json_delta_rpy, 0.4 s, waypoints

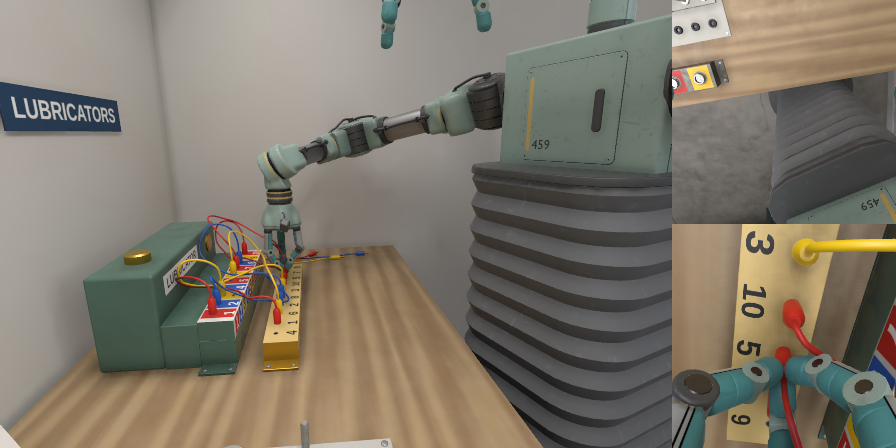R 480 -423 78, 0 0 -100, 76 -65 0, 3, tips 0 -10 146, 8 5 147, -8 4 147. L 384 -23 518, 0 0 -100, 0 -100 0, 142, tips 0 82 147, 71 -41 147, -71 -41 147. Base. Camera 713 440 384, -39 -89 -23, -91 40 -3

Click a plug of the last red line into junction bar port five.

{"right": {"position": {"x": -0.8, "y": 0.2, "z": 0.4}, "rotation": {"roll": -0.1, "pitch": 0.1, "yaw": 0.0}, "grip": 0.05, "thumb": {"thumb_x": 0.0, "thumb_y": -6.4, "thumb_z": -0.2}, "index": {"index_x": 4.0, "index_y": 2.4, "index_z": -0.8}, "middle": {"middle_x": -3.9, "middle_y": 3.4, "middle_z": -0.7}}, "left": {"position": {"x": -0.8, "y": 0.6, "z": 0.3}, "rotation": {"roll": -0.1, "pitch": 0.0, "yaw": 0.0}}, "base": {"forward": -0.2, "left": 0.0, "turn_left": 0.0}}
